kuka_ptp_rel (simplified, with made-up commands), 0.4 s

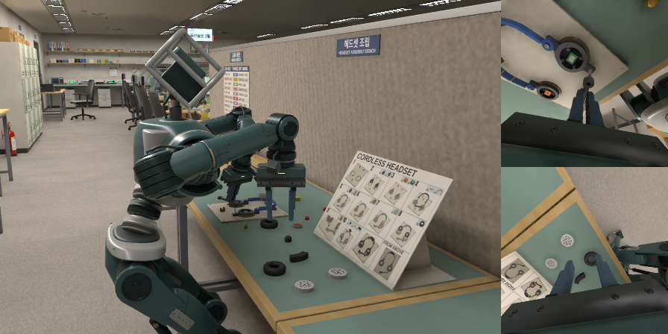R joints 77 121 -55 130 -69 104 -56, 198 -452 182, 0 0 -100, -94 35 0, 39. L joints 102 21 -102 131 -71 94 42, 236 110 70, -15 34 -93, -91 -42 0, 7. Torso joints 274. Base. Camera -196 -1419 517, 31 93 -21, 95 -31 0

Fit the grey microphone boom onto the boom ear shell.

R: PTP_REL {A1 0.00, A2 -0.16, A3 0.58, A4 -0.25, A5 0.32, A6 0.50, A7 0.08}
L: PTP_REL {A1 0.11, A2 -0.02, A3 -1.06, A4 0.47, A5 -0.59, A6 -0.93, A7 0.19}
L: GRIP(0.0)
SET_torso({t1 -2.7})
